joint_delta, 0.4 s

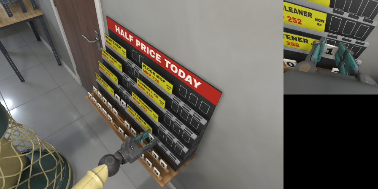R joints 74 34 87 95 -8 12 90, 898 95 171, 63 75 -20, 76 -65 -6, 39. Torso joints 654. Base. Camera 938 -359 989, -11 66 -74, 99 16 -1

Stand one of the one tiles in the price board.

R472471534460479487499491 B500500500
